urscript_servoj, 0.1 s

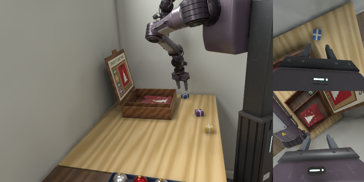R joints 117 2 -112 69 -69 29 -126, 574 41 421, 12 13 -98, 95 26 15, 56. L joints 74 4 -113 66 -46 -2 80, 500 -67 90, 8 -26 -96, -96 -29 0, 49. Torso joints 851. Base. Camera -635 876 604, 84 -43 -33, -48 -88 -8
servoj([2.0389, 0.0358, -1.9553, 1.2058, -1.2125, 0.4995, -2.1956]) # right
rq_move(125) # right
servoj([1.2973, 0.0761, -1.9772, 1.1552, -0.8017, -0.0436, 1.3924]) # left
rq_move(142) # left
set_torso([0.851])
set_base([0.000, 0.000, 0.0000])

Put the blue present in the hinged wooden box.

servoj([1.2582, 0.0066, -1.9894, 1.0425, -0.7746, -0.0183, 1.3497]) # left
set_base([0.000, 0.000, 0.0001])
